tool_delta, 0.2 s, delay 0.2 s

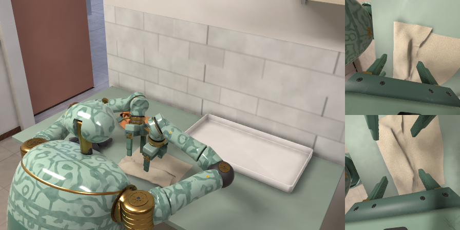R -56 891 1154, -11 97 20, 57 -11 82, 83. L -134 893 1223, -4 91 -42, 53 38 76, 81. Base. Camera 972, 1 50 87, 100 -2 0

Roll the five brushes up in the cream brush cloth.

R499499508509500502512 L502484514468500507513 B500500500
